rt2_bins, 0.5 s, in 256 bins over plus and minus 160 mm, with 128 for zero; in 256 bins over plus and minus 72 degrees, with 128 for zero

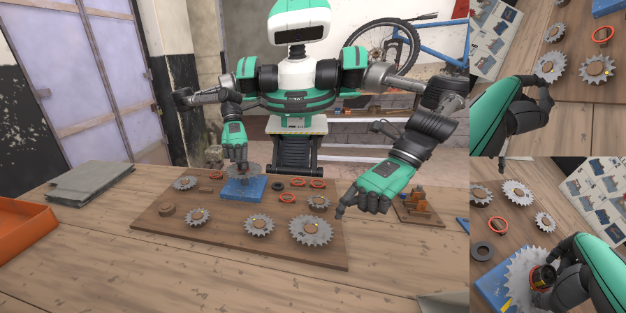R 485 -137 107, 2 2 -100, 94 33 2, 32, tips 15 14 125, 14 79 126, 6 43 73, -10 41 63, -22 40 58. L 596 185 62, 0 0 -100, -57 82 0, 0, tips 33 -78 94, 29 -110 121, 6 -40 64, -10 -38 59, -22 -37 54. Base. Camera 1054 43 421, -85 -31 -43, -29 95 -10

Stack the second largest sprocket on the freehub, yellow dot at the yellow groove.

0 128 128 134 128 128 128 170 128 128 128 128 128 128 128 129 129 128 128 128 128 127 129 128 128 128 128 128 128 255 128 128 128 128 128 128 128 128 128 128 128 128 128 128 128 128 128 128
